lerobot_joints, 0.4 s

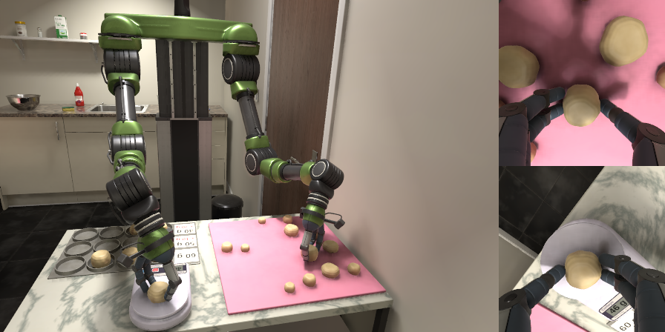R joints -8 43 55 25 -67 139, 755 -87 68, 0 0 -100, -71 -71 0, 43, tips 0 -30 146, 12 30 147, -12 30 147. L joints 19 23 83 35 -87 120, 623 341 31, 0 0 -100, 71 -71 0, 41, tips 0 29 146, 12 -30 147, -12 -29 147. Torso joints 638. Base. Camera 1361 -34 563, -92 22 -32, 22 97 4
{"right_j1.pos": -7.7, "right_j2.pos": 43.0, "right_j3.pos": 55.3, "right_j4.pos": 24.9, "right_j5.pos": -66.7, "right_j6.pos": 139.1, "right_grip.pos": 34, "right_thumb_x.pos": 0.0, "right_thumb_y.pos": -30.0, "right_thumb_z.pos": 145.7, "right_index_x.pos": 11.5, "right_index_y.pos": 29.8, "right_index_z.pos": 146.6, "right_middle_x.pos": -11.5, "right_middle_y.pos": 30.0, "right_middle_z.pos": 146.6, "left_j1.pos": 19.1, "left_j2.pos": 22.6, "left_j3.pos": 83.4, "left_j4.pos": 35.4, "left_j5.pos": -86.7, "left_j6.pos": 119.9, "left_grip.pos": 33, "left_thumb_x.pos": 0.0, "left_thumb_y.pos": 29.4, "left_thumb_z.pos": 145.7, "left_index_x.pos": 11.5, "left_index_y.pos": -29.6, "left_index_z.pos": 147.0, "left_middle_x.pos": -11.5, "left_middle_y.pos": -28.7, "left_middle_z.pos": 146.9, "t1.pos": 637.7, "forward.pos": 0.0, "left.pos": 0.0, "turn_left.pos": 0.0}

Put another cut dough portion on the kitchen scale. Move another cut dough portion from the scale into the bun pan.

{"right_j1.pos": -7.7, "right_j2.pos": 42.8, "right_j3.pos": 55.7, "right_j4.pos": 24.9, "right_j5.pos": -66.8, "right_j6.pos": 139.2, "right_grip.pos": 30, "right_thumb_x.pos": 0.0, "right_thumb_y.pos": -27.8, "right_thumb_z.pos": 145.6, "right_index_x.pos": 11.5, "right_index_y.pos": 27.0, "right_index_z.pos": 146.6, "right_middle_x.pos": -11.5, "right_middle_y.pos": 27.9, "right_middle_z.pos": 146.5, "left_j1.pos": 19.1, "left_j2.pos": 22.6, "left_j3.pos": 83.5, "left_j4.pos": 35.4, "left_j5.pos": -86.7, "left_j6.pos": 119.9, "left_grip.pos": 21, "left_thumb_x.pos": 0.0, "left_thumb_y.pos": 27.7, "left_thumb_z.pos": 145.3, "left_index_x.pos": 11.5, "left_index_y.pos": -26.6, "left_index_z.pos": 146.2, "left_middle_x.pos": -11.5, "left_middle_y.pos": -26.6, "left_middle_z.pos": 146.5, "t1.pos": 637.7, "forward.pos": -0.1, "left.pos": 0.0, "turn_left.pos": 0.0}
